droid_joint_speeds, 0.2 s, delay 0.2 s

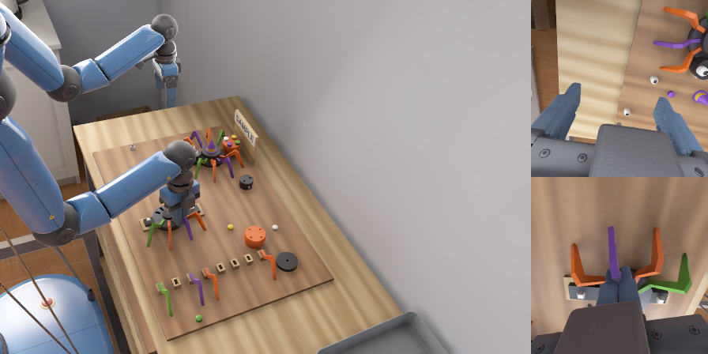R joints -15 6 97 0 -102 90, 457 -115 60, 0 0 -100, -96 -26 0, 6. L joints 10 25 89 0 -114 -10, 565 302 166, 0 0 -100, 0 -100 0, 94. Torso joints 700. Camera 117 -1018 1119, 40 62 -67, 88 -45 12

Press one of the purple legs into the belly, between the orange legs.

[0.00, -0.02, -0.09, 0.00, 0.12, 0.01, 1.00, 0.00, 0.00, 0.01, 0.00, 0.00, 0.00, 0.00, 0.000]
